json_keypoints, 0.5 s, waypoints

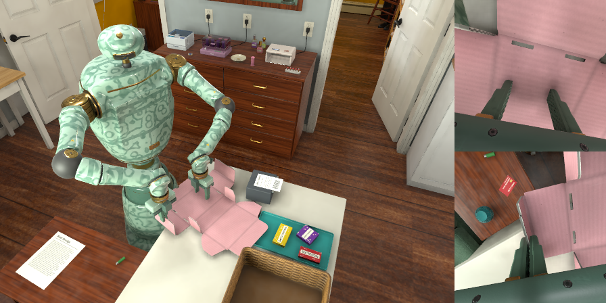R 472 -212 66, 0 -4 -100, -2 100 -4, 2. L 456 9 15, 0 0 -100, 100 3 0, 54. Base. Camera 1188 -603 1088, -52 55 -66, 73 68 -1
{"right": {"points": [471.4, -207.6, 185.5, 471.9, -223.3, 66.0, 471.4, -201.6, 65.2]}, "left": {"points": [456.6, 8.2, 134.7, 493.4, 9.9, 14.7, 419.4, 7.5, 14.8]}, "base": [0.0, 0.0, 0.000]}

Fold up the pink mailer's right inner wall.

{"right": {"points": [473.2, -162.0, 228.0, 473.5, -188.7, 110.6, 473.1, -168.9, 107.8]}, "left": {"points": [458.1, 8.7, 121.4, 494.0, 10.1, 1.0, 419.3, 7.5, 1.8]}, "base": [0.0, 0.1, 0.000]}
